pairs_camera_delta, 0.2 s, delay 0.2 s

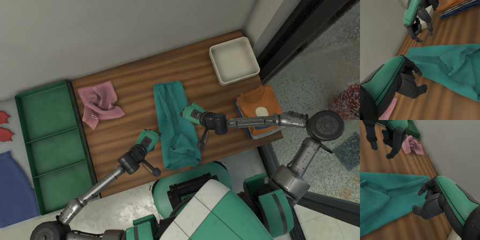R 37 -5 1074, -6 12 99, -85 -52 1, 18, tips 15 24 124, 15 70 125, 6 44 74, -10 40 66, -21 39 59. L -106 92 1058, 5 12 99, -50 86 -8, 14, tips 15 -26 124, 15 -68 125, 7 -44 74, -10 -40 66, -22 -39 60. Base. Camera 1164, 0 -17 -99

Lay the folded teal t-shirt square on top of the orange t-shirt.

R: position x=+7 y=+12 z=-1 rotation rx=-1.0 ry=+0.5 rz=+2.4 thumb thumb_x=+0 thumb_y=+0 thumb_z=+0 index index_x=+0 index_y=+0 index_z=+0 middle middle_x=+0 middle_y=+0 middle_z=+0 ring ring_x=+0 ring_y=+0 ring_z=+0 little little_x=+0 little_y=+0 little_z=+0 | L: position x=+0 y=+0 z=+0 grip=-1 thumb thumb_x=+0 thumb_y=+0 thumb_z=+0 index index_x=+0 index_y=+0 index_z=+0 middle middle_x=+0 middle_y=+0 middle_z=+0 ring ring_x=+0 ring_y=+0 ring_z=+0 little little_x=+0 little_y=+0 little_z=-1 | base forward=+0 left=+0 turn_left=+0.0
